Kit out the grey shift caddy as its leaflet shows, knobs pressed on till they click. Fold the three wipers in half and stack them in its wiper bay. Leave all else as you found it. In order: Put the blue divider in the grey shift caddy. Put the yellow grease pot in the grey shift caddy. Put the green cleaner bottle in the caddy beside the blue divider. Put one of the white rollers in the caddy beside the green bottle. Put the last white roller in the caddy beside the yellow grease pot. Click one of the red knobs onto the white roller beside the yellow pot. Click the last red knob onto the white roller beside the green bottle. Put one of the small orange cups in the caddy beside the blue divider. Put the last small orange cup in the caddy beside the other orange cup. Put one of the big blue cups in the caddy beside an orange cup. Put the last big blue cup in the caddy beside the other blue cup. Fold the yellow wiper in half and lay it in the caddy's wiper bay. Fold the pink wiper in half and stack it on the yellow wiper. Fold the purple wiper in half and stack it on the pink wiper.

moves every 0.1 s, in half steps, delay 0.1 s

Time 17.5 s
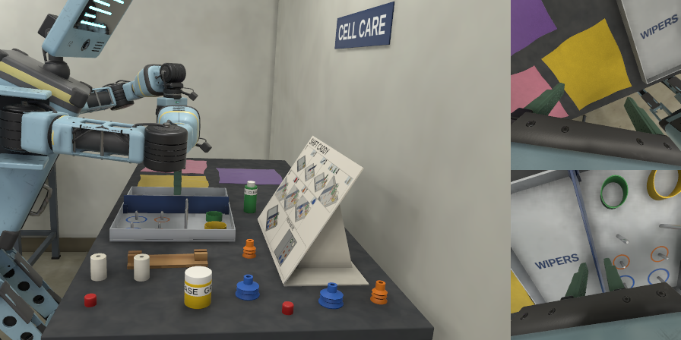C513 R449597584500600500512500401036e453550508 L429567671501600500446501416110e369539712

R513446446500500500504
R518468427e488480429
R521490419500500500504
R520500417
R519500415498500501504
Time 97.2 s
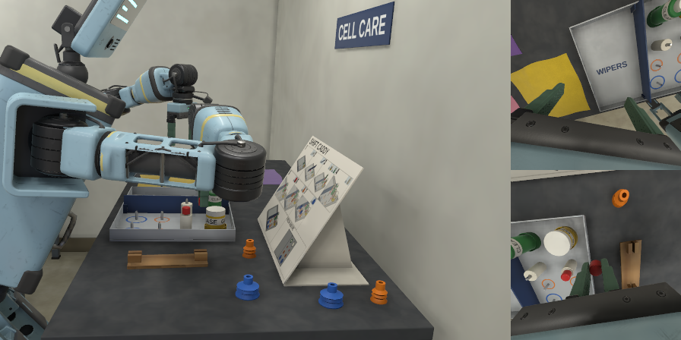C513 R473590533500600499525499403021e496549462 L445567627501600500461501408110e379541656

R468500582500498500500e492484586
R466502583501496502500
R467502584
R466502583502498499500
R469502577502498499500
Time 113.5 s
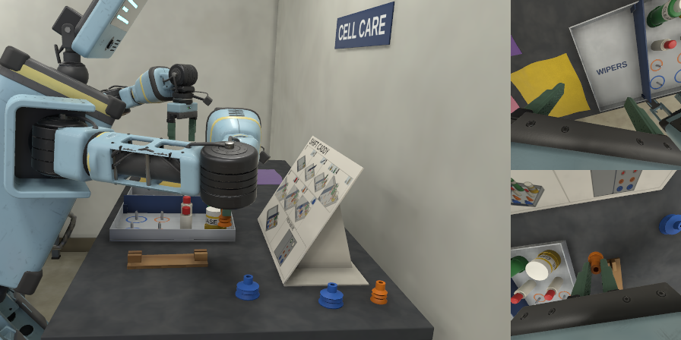C513 R487590516499600501521501402018e493547439 L445567627501600500461501408110e380542656

R418490503
R420492516
R426492530498500501500
R439496551
R453502567500500500500
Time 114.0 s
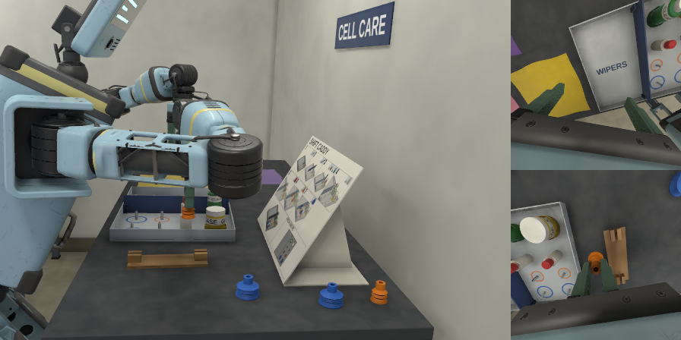C513 R465587519499600501521501402018e495544450 L445567627501600500461501408110e379541656

R462504573
R466502576e497492593
R467502578e492490591
R465504579
R465504579
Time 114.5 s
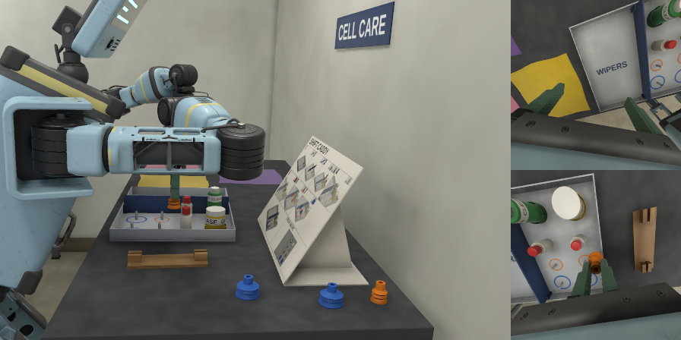C513 R454588540499600500521500402018e496543476 L445567627501600500461501408110e380542656

R466502576
R468502575
R468504575
R471506568
R477512556
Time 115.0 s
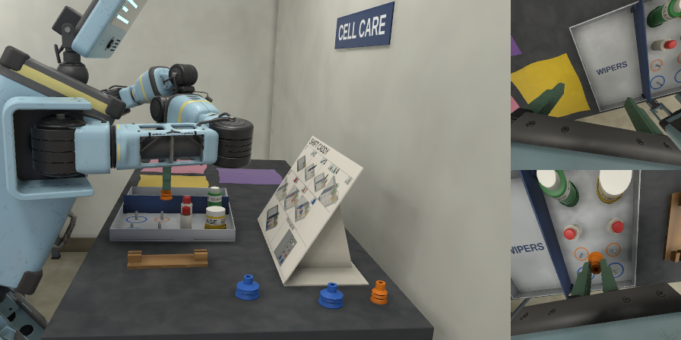C513 R445589561499600500521500402018e489543499 L445567627501600500461501408110e380542656

R485528535
R491542515
R498540505
R501532502
R500524500e501506497
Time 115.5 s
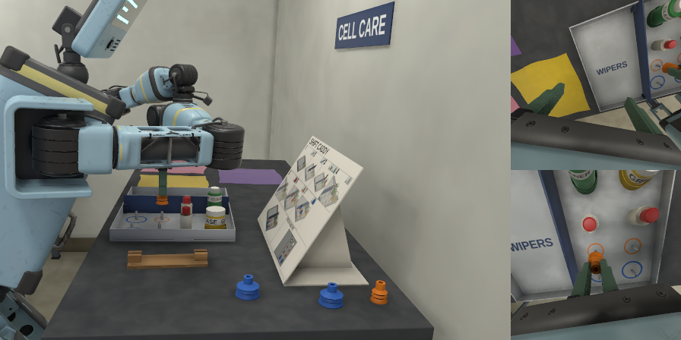C513 R441596570499600500521500402018e485547506 L445567627501600500461501408110e380542656

R499514498
R500506500
hold
hold
hold
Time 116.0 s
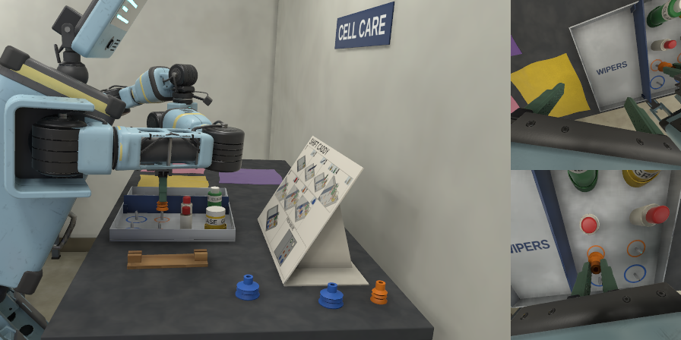C513 R441600570499600500521501402018e485548506 L445567627501600500461501408110e380542656

R500502500
R500504500
R500508500
R500510500
R500512500
R500512500
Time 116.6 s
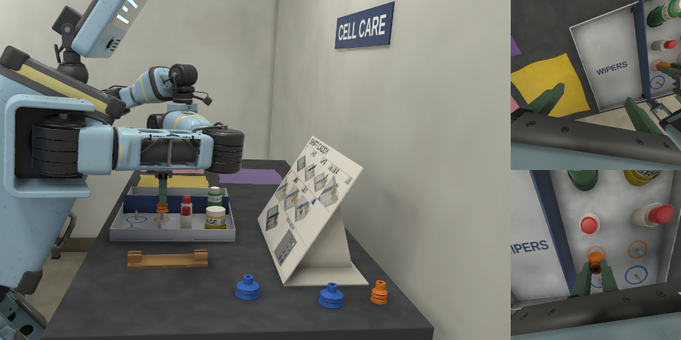C513 R441602570500600501521501402018e485549506 L445567627501600500461501408110e380542656

R500512500
R500510500
R500508500
R500506500
hold
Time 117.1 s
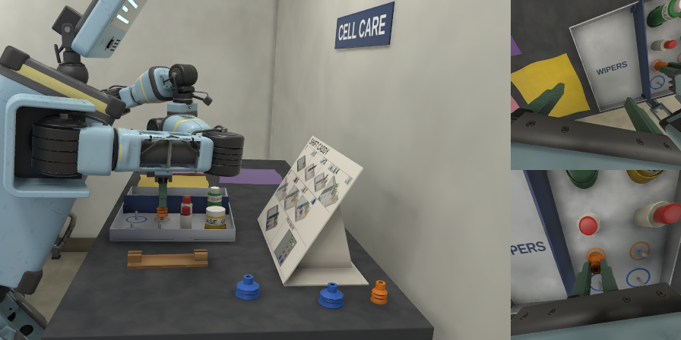C513 R441605570499600500521501402018e485551506 L445567627501600500461501408110e380542656

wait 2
R500502500
R500504500
R500506500
R500508500
R500510500
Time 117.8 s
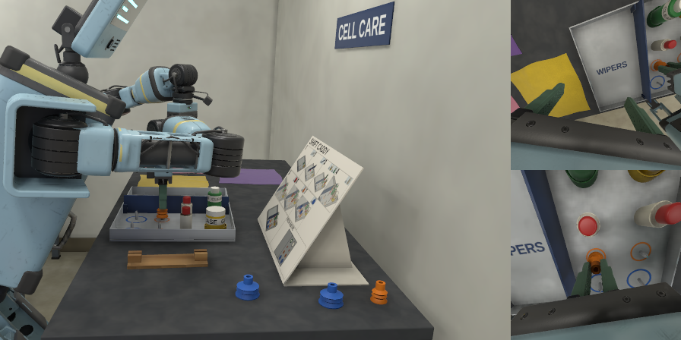C513 R441606570499600501521501402018e485551506 L445567627501600500461501408110e380542656

R500510500
R500508500
hold
R500502500
hold
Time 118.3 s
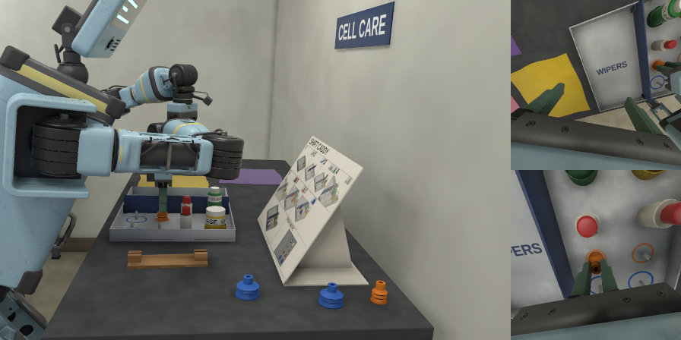C513 R441608570500600500521501402018e485553506 L445567627501600500461501408110e380542656

hold
hold
R500502500
R500502500500500500515
hold
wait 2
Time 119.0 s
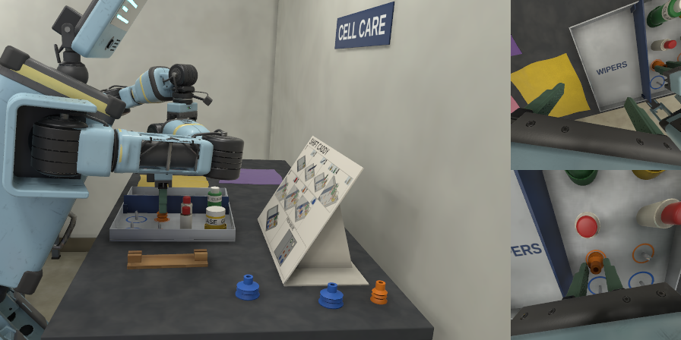C513 R441608570500600500521501402033e485553506 L445567627501600500461501408110e380542656

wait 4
R500494500
R500484500500500500503
R500470500
R500458500500500500505
R499442498
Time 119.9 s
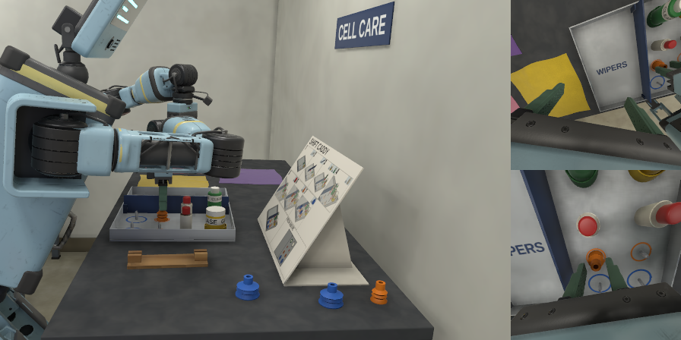C513 R441605570499600501521501402036e485551506 L445567627501600500461501408110e380542656

R503432492
R520440471499496498500e517460473
R536458449499492498500
R545476434501492497500
R548490426501490497503
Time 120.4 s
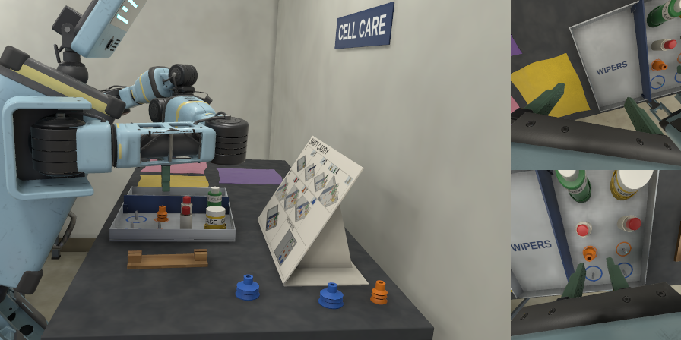C513 R445590564500600501523501403039e488543500 L444567627501600500461501408110e379542656

R550498425499490498500
R550500425499492498500
R550498425501492497500
R548498426500490496500
R548498426498490496500e508498409
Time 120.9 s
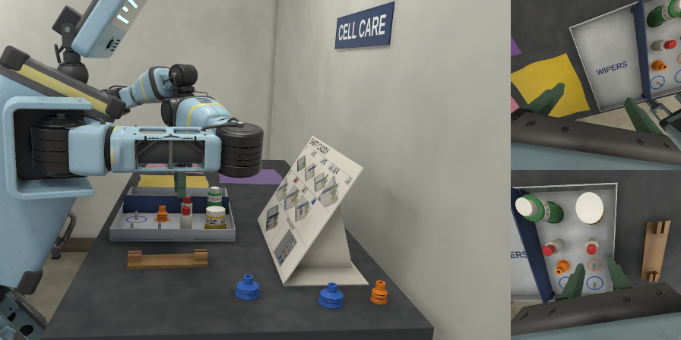C513 R459588543503600502532502405042e496543476 L445567627501600500461501408110e379542656

R548498426499492498500e501494403
R551498427501492497500
R551498427501490497500
R548498426499490498500
R548498426499490498500
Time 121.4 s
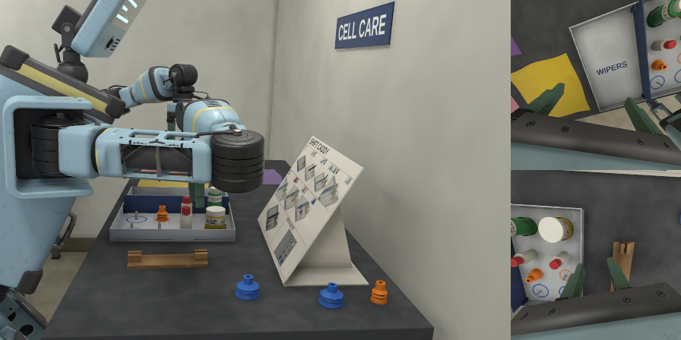C513 R472588522505600504540501409042e495543449 L445567627501600500461501408110e379542656

R549498428501492497500
R549498428501492497503
R551498427500490496500
R552498429500490496500
R555500432501490497500
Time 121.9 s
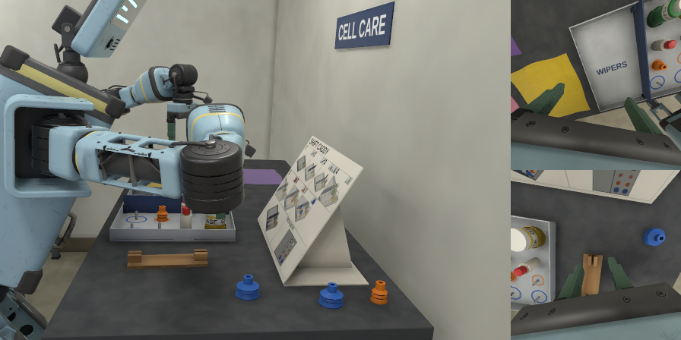C513 R486587502507600505549501413045e486544423 L445567627501600500461501408110e379542656

R559502435501490497500
R562502438503486497500
R563502439504482494500
R565504443506480493500
R567506444507480495500
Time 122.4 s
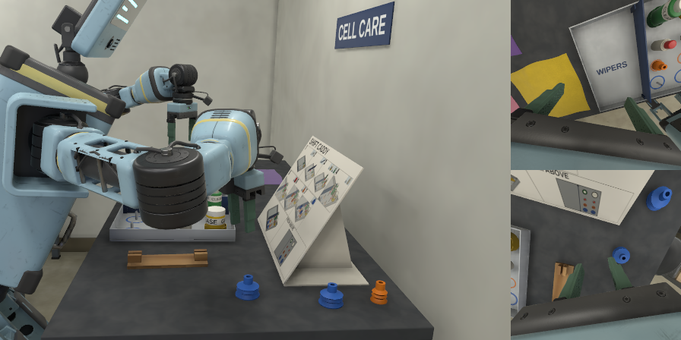C513 R502587483510599509559501419045e473544406 L445567627501600500461501408110e379541656

R568506446505480496500
R569506448504482494500
R571504449506482493500
R571506447506480493500
R571506447506480493500
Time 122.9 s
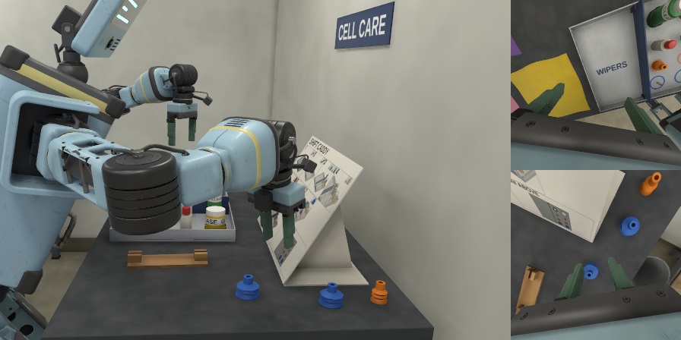C513 R521589468513598516573502432045e466544399 L445567627501600500461501408110e379541656

R571506447506480493500
R571506449506480493500
R574506454506480493500e516498511
R578510470507482495500
R582514488505486496500
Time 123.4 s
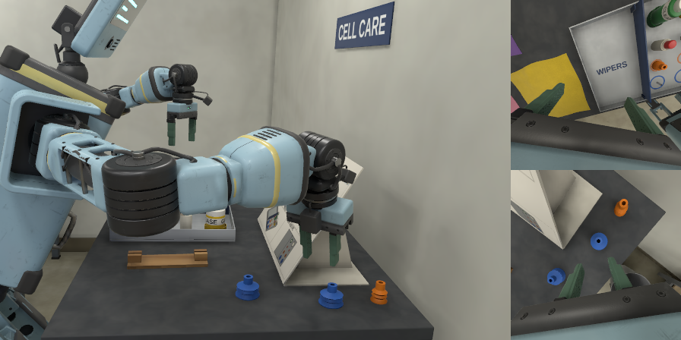C513 R540591453514596524585501447045e467545400 L445567627501600500461501408110e379542656

R581522515501492497500
R575526537
R567524547499500498500
R560522548
R549518542
